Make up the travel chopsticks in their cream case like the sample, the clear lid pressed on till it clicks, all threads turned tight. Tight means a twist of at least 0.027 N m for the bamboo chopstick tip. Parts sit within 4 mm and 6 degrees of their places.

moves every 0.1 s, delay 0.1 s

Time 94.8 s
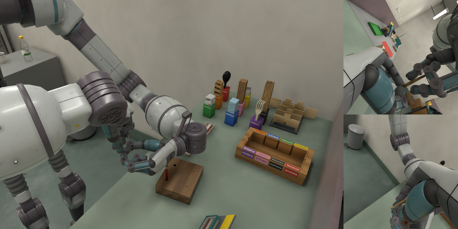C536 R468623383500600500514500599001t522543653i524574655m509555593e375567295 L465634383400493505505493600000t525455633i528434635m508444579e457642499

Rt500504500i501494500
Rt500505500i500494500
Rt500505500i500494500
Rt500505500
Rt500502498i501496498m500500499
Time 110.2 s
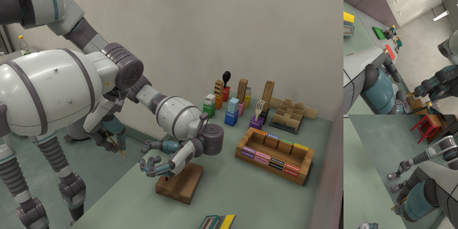C536 R464626383532595507405532507000t522546652i525568655m509556578e395556306 L479635383400493505505493600018t524468640i524413644m508446592e463638493

Lt499539514i497462510
Lt498530504i499473500
Lt497516498
Lt498509498
hold
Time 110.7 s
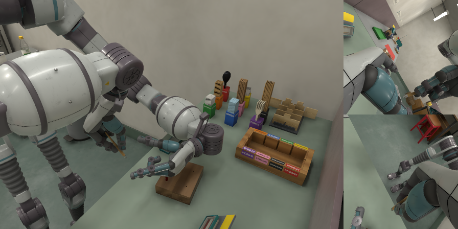C536 R464626383532595507405532507000t522546652i525568655m509556578e395556306 L479635383400493505505493600082t522511652i521373654m508446592e463638493

Li501498499
hold
hold
hold
hold
Rt503509497
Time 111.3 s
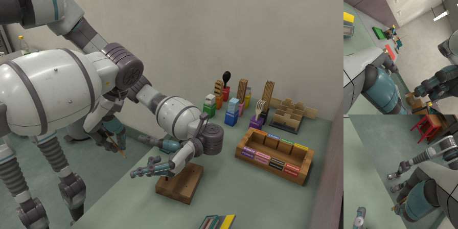C536 R464626383532595507405532507000t522546652i525568655m509556578e395556306 L479635383400493505505493600083t521514652i522376655m508446592e463638493

hold
Lt500493501i499502500
Lt500490501i499505500
Lt500488501i500507500
Lt500489500i500506498
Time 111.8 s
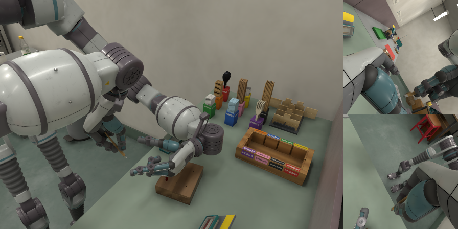C536 R464626383532595507405532507000t523546652i525568655m509556578e395556306 L479635383400493505505493600069t522504653i521384657m508446592e463638493

Lt500489500i500504498
Lt500489500i500504499
Lt500489500i500506500
Lt500489500i500510500
Lt500489500i500511500
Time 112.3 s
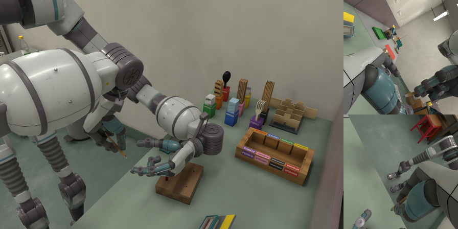C536 R464626383532595507405532507000t523546652i525568655m509556578e395556306 L479635383400493505505493600047t522487653i522394655m508446592e463638493

Lt500489500i500511500
Lt500491500i500511500
Lt500492500i501511500
Lt500492500i501511500
Lt500491500i501511500
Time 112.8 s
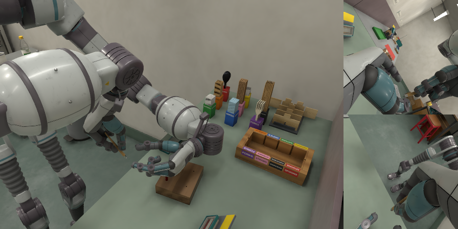C536 R464626383532595507405532507000t523546652i525568655m509556578e395556306 L479635383400493505505493600024t522473653i522412655m508446592e463638493

Lt500491500i500505500
Lt500497500i500505500
Lt500497500
Lt500499499i501504499
Rt500509497 Lt500494499i501507499m500500496
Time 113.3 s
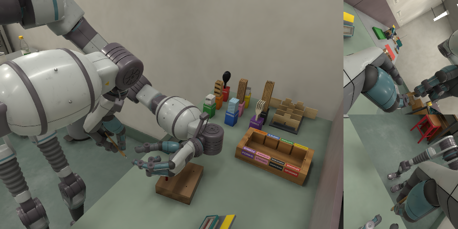C536 R464626383532595507405532507000t523546652i525568655m509556578e395556306 L479635383400493505505493600012t522465653i523420655m508446592e463638493

Lt500501500i500499500m500500501
R500500500500501500500 Lt500499500i500501500m500500501
R502500500501504501500 Lt499501501i499497501
R504499501501508501500 Lm500500501
R506499502502512502500
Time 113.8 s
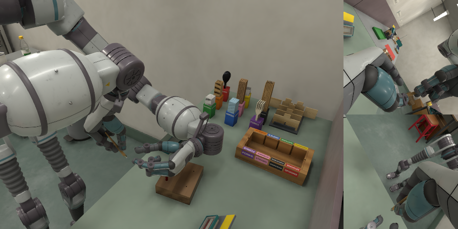C536 R465625383532595505406531513000t522546652i525568655m509556578e395557306 L479635383400493505505493600011t521464653i523420655m509446593e463638493

R508499502502515503500 L501500501500499500500
R510499502503518504500 L503499506500497499500
R510498502503519503500e501503501 L507498513501493498500
R509498502503519503500e500502501 L510496521502489497500
R510499502502518503500e500504501 L513495527502485496500
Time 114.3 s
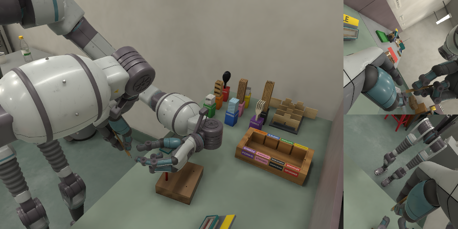C536 R470625384526596500413523544000t522546652i525568655m509556578e396559307 L482634387400496495495491600011t521464654i523420655m509446593e461638502

R510499503502518503500e500505501 L514495531503483495500
R509500503503519504500e499506500 L514496532503483495500
R510498501503519503500 L515494530502483495500
R510498501503518503500 L514495528502483495500
R509499501503518503500 L513496525503483495500
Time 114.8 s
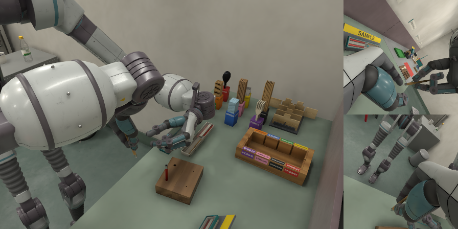C536 R475624385519598497433516573000t522546652i525568655m509556578e396562307 L490632402407507463463489592011t521464654i523420655m509446593e452634527

R511499501503518503500 L512497523503482496500
R513501502503519503500e499503500 L511498519502482496500
R515503503503519503500 L510499515502483495500
R518505502503518503500 L509499511503483495500
R520507503503518503500 L508501508503483495500
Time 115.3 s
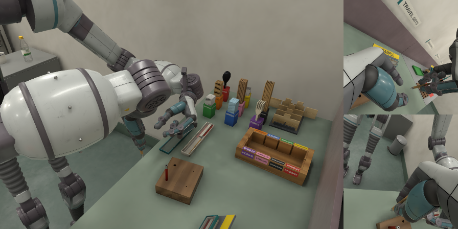C536 R482625386511599496462508592000t522546652i525568655m509556578e396565308 L497631410425518436434489574011t521464654i523420655m509446593e439631544

R521507503502519503500 L507502505502482495500
R521506503502519503500e504503505 L506502502502482495500
R521507503503518503500e504503504 L505504500503482495500
R521507503503518502500 L505507498503483495500
R519508502502517502500 L504516495502483495500
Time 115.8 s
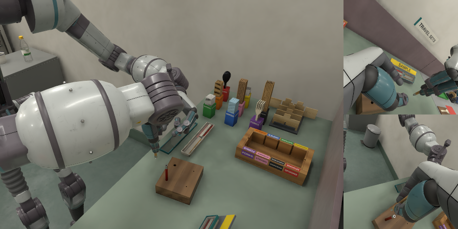C536 R493629388503600498496502600000t522546652i525568655m509556578e399568312 L502634411452528417413494548011t521464654i523420655m509446593e428629552

R517505501502515502500 L502523491502483495500
R513504501502511501500 L498531488502484496500
R508503501501507500500 L496534487502487496500
R503501500500503500500 L495528488501492497500
L497519492501495499500
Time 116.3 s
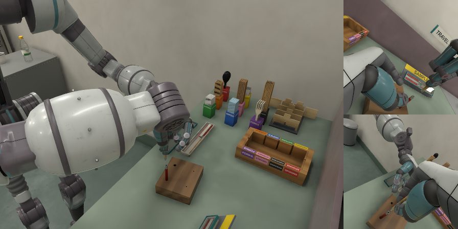C536 R499631388500600500514500599000t522546652i525568655m509556578e400570313 L503648405476533409403500525011t521464654i523420655m509446593e414638546

L499510497
L500504499
hold
hold
R500506501 L498503493t500498500i500502500
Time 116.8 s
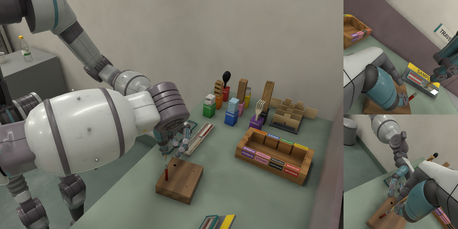C536 R499631388500600500513500599000t522546652i525568655m509556578e400570313 L503651404478534408403500523011t521464654i523420655m509446593e411640544

R501512501 L496507485
R501514501 L494510478
R501511501e501502502 L494510475
R500507501 L495509479
R500502500 L496506486
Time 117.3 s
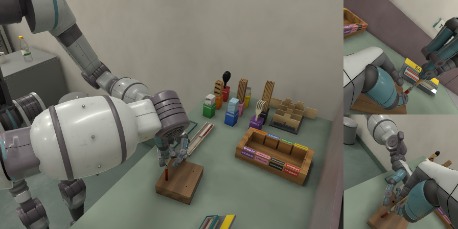C536 R499637389500600500513500599000t522546652i525568655m509556578e400572314 L500655393478534408403500523008t521462654i523422655m509446593e409646534

L497505491
L498503493501500499500
hold
L500500499
hold
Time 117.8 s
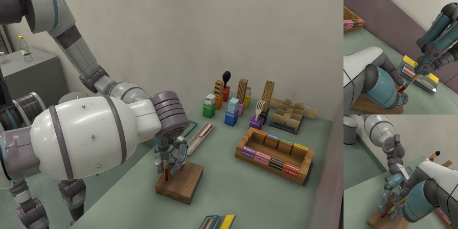C536 R499637389500600500513500599000t522546652i525568655m509556578e400572314 L499657390479535409403500523008t521462654i523422655m509446593e408648530

Lt500496500i500505500
Lt500494500i501507500
Li501507500
Lt500495500i501507500
Lt500495500i501507500
Lt500498499i500504499
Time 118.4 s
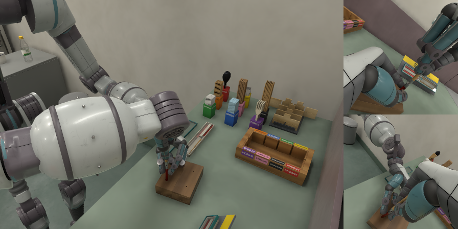C536 R499637389500600500513500599000t522546652i525568655m509556578e400572314 L499657390479535409403500523000t521456654i524430656m509446593e408648530

Lt501494498i501506497m500500498
Lt501490496i502510496m500501496
Lt501487496i502512496
Li502512496m500500496
Lm500500496
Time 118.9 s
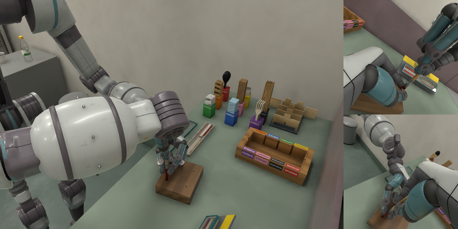C536 R499637389500600500513500599000t522546652i525568655m509556578e400572314 L499657390479535409403500523000t521455653i525431655m509447589e408648530

Rt502509498 Lm500500496
Lm500500496
hold
Lm500500496
hold
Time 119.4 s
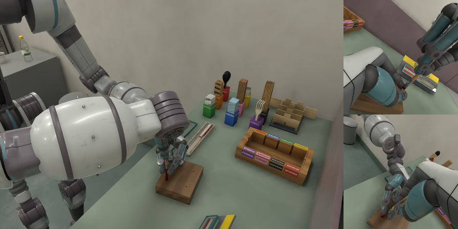C536 R499637389500600500513500599000t523546653i525568655m509556578e400572314 L499657390479535409403500523000t521455653i525431655m509446583e408648530

Lm500499497
hold
R501500500
Lt502488497m500499498
R500501500
R500503499
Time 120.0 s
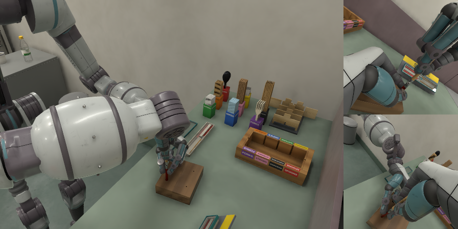C536 R500637389500600500513500599000t523546653i525568655m509556578e400572314 L499657390479535409403500523000t521455653i525431655m509445579e408648530

R500503499
R500502499
R500502499
R500502498
R500502498
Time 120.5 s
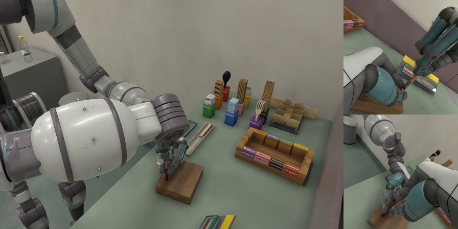C536 R499638388500600500513500599000t523546653i525568655m509556578e400573314 L499657390479535409403500523000t521455653i525431655m509444578e408648530

L500500499
hold
hold
R500501500500506500500
R500501500500513500500
R500501499500523500500e487487484
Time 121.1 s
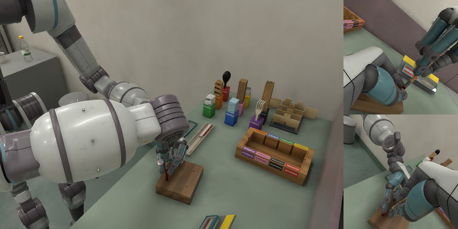C536 R500639388500600500520500598000t523546653i525568655m509556578e398573313 L499657390479535409403500523000t521455653i525431655m509444578e408648530

R500501499500532500500
R500501499500534500500e484478481
R499501500501532499500
R500501500501530499500e493473489
R499501500500528500500
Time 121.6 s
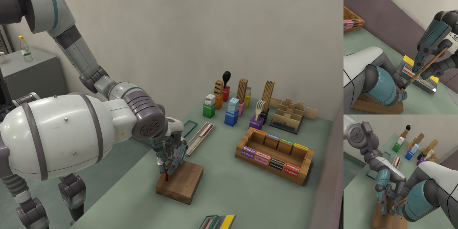C536 R500639388500600500569500572000t523546653i525568654m509556578e392561304 L499657390479535409403500523000t521454653i525431655m509444578e408648530

R499501500500528500500
R499502500500529500500
R499501499500530500500
R500502499500531499500
R500502500499536499500e505520508
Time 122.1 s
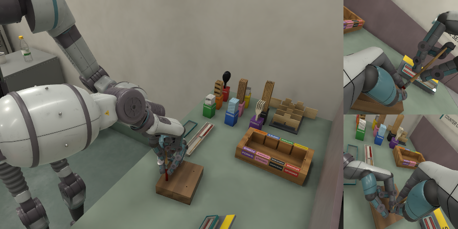C536 R499639387499600501597501526000t523546653i525568655m509556578e391562304 L499657390479535409403500523000t521454653i525431655m509444578e408648530

R500501500499541500500
R500502501499545500500e520522522
R500502501499549500500
R500502501498552501500e532522536
R499502501498552501500t501509497
